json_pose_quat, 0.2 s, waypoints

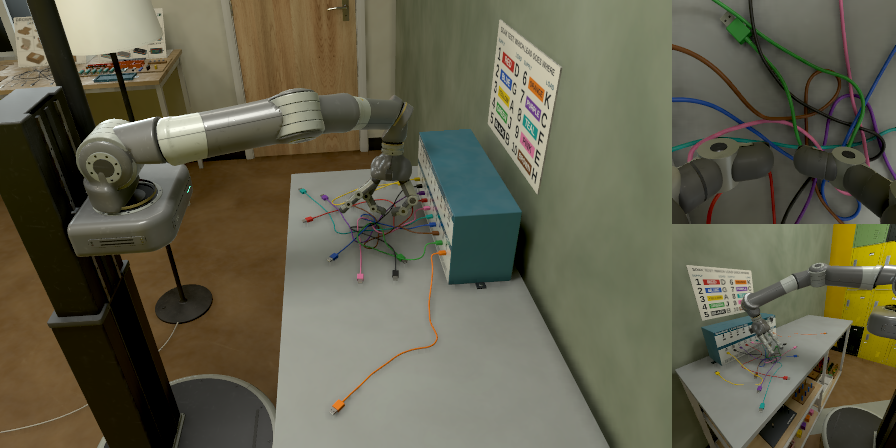R 662 243 76, -9 -24 -97, -97 25 3, 13, tips 0 -20 158, 30 125 157, 0 17 160, -30 122 159. Base. Camera 510 -1015 893, 0 83 -55, 100 -4 -5
{"arm": {"position": [0.662, 0.243, 0.076], "rotation": [0.111, 0.608, -0.783, 0.069], "gripper": 0.013, "thumb": [0.000, -0.020, 0.158], "index": [0.030, 0.125, 0.157], "middle": [0.000, 0.017, 0.160], "ring": [-0.030, 0.122, 0.159]}, "base": [0.000, 0.000, 0.000]}

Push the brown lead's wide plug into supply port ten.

{"arm": {"position": [0.660, 0.240, 0.072], "rotation": [0.108, 0.609, -0.782, 0.072], "thumb": [0.000, -0.019, 0.158], "index": [0.030, 0.124, 0.157], "ring": [-0.030, 0.125, 0.156]}}
